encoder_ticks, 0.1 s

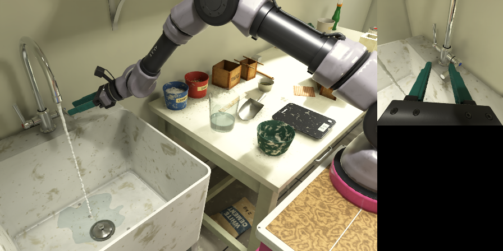R joints -11 64 5 78 113 42 20, 1030 226 414, 62 67 -41, 74 -68 0, 39. Camera 153 536 966, 59 -55 -59, -68 -73 0
1926,2778,2100,2938,3333,2523,2273,39

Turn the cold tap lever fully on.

1940,2712,2097,3050,3351,2565,2214,73
